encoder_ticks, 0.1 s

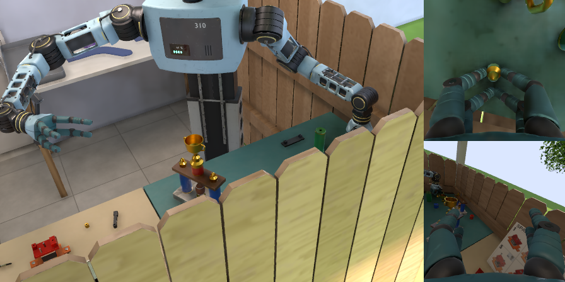R joints 66 64 -74 76 -10 70 153, 541 -226 388, 16 98 -7, 93 -13 35, 112, tips 19 -66 131, 19 66 131, -19 66 131, -19 -66 131. L joints -44 10 59 100 41 -82 6, 58 561 18, 0 1 -100, -50 -87 -1, 18, tips 19 16 130, 19 -18 131, -19 -5 127, -19 5 127. Torso joints 791. Base. Camera 1304 374 1035, -75 -22 -62, -22 97 -8
2804,2779,1206,2910,1936,2843,3786,112,19,-66,131,19,66,131,-19,66,131,-19,-66,131,1546,2161,2717,3187,2519,1112,2121,18,19,16,130,19,-18,131,-19,-5,127,-19,5,127,791,0,0,2048

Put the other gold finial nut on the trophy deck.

2804,2779,1206,2909,1936,2844,3786,112,19,-66,131,19,66,131,-19,66,131,-19,-66,131,1508,2136,2729,3326,2493,1086,2150,3,19,-6,120,19,17,112,-19,15,114,-19,-14,114,791,0,0,2048
